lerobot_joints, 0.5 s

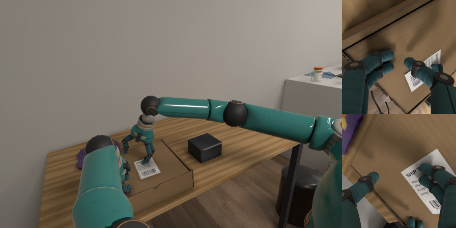R joints 126 29 -66 42 77 -80 -156, 751 -20 917, 39 11 -91, -87 -26 -41, 66, tips 0 -42 146, 12 41 147, -12 41 147. L joints 133 58 -96 71 -59 59 -23, 690 101 904, 25 -41 -88, 46 -75 48, 16, tips 0 17 145, 12 -16 146, -12 -16 146. Torso joints 324. Base. Camera 248 439 1362, 52 -76 -39, -84 -53 -9
{"right_j1.pos": 126.5, "right_j2.pos": 29.5, "right_j3.pos": -66.3, "right_j4.pos": 42.3, "right_j5.pos": 77.0, "right_j6.pos": -79.9, "right_j7.pos": -155.8, "right_grip.pos": 52, "right_thumb_x.pos": 0.0, "right_thumb_y.pos": -42.1, "right_thumb_z.pos": 145.9, "right_index_x.pos": 11.5, "right_index_y.pos": 40.9, "right_index_z.pos": 146.6, "right_middle_x.pos": -11.5, "right_middle_y.pos": 41.0, "right_middle_z.pos": 146.6, "left_j1.pos": 133.0, "left_j2.pos": 58.1, "left_j3.pos": -96.3, "left_j4.pos": 70.7, "left_j5.pos": -59.0, "left_j6.pos": 59.0, "left_j7.pos": -23.1, "left_grip.pos": 13, "left_thumb_x.pos": 0.0, "left_thumb_y.pos": 17.2, "left_thumb_z.pos": 145.4, "left_index_x.pos": 11.5, "left_index_y.pos": -15.8, "left_index_z.pos": 146.2, "left_middle_x.pos": -11.5, "left_middle_y.pos": -15.9, "left_middle_z.pos": 146.4, "t1.pos": 323.6, "forward.pos": 0.0, "left.pos": 0.0, "turn_left.pos": 0.0}

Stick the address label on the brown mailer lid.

{"right_j1.pos": 125.7, "right_j2.pos": 29.4, "right_j3.pos": -66.4, "right_j4.pos": 42.3, "right_j5.pos": 76.8, "right_j6.pos": -79.0, "right_j7.pos": -155.8, "right_grip.pos": 58, "right_thumb_x.pos": 0.0, "right_thumb_y.pos": -42.1, "right_thumb_z.pos": 145.9, "right_index_x.pos": 11.5, "right_index_y.pos": 50.1, "right_index_z.pos": 147.4, "right_middle_x.pos": -11.5, "right_middle_y.pos": 45.3, "right_middle_z.pos": 147.5, "left_j1.pos": 132.0, "left_j2.pos": 57.9, "left_j3.pos": -96.4, "left_j4.pos": 70.7, "left_j5.pos": -59.3, "left_j6.pos": 58.3, "left_j7.pos": -23.4, "left_grip.pos": 16, "left_thumb_x.pos": 0.0, "left_thumb_y.pos": 16.7, "left_thumb_z.pos": 145.4, "left_index_x.pos": 11.5, "left_index_y.pos": -20.0, "left_index_z.pos": 148.4, "left_middle_x.pos": -11.5, "left_middle_y.pos": -20.1, "left_middle_z.pos": 148.5, "t1.pos": 323.1, "forward.pos": -0.1, "left.pos": 0.0, "turn_left.pos": 0.0}
